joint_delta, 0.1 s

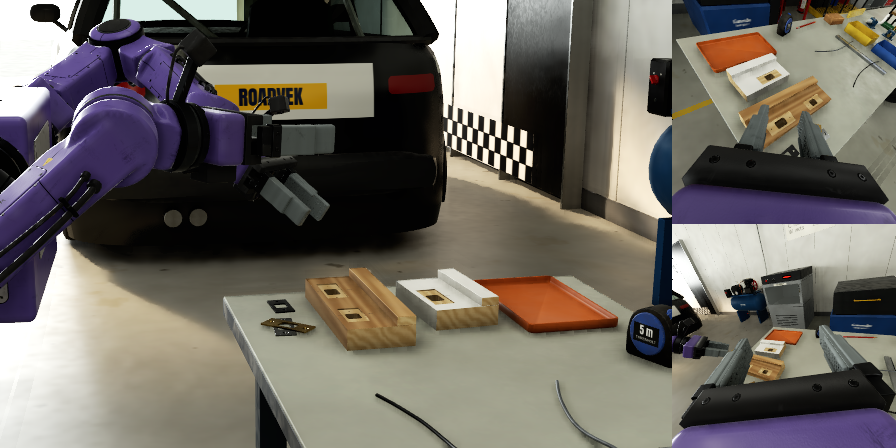R joints 139 125 75 144 95 48 -22, 411 -308 1148, 85 52 -7, 52 -85 1, 94. L joints 131 56 55 136 44 37 58, 483 59 985, 63 -56 -54, -63 -77 5, 42. Torso joints 657. Camera 267 -1461 1316, 16 96 -22, 99 -16 1

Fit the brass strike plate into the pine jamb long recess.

R500500500500501500499500 L465371544497449589588500
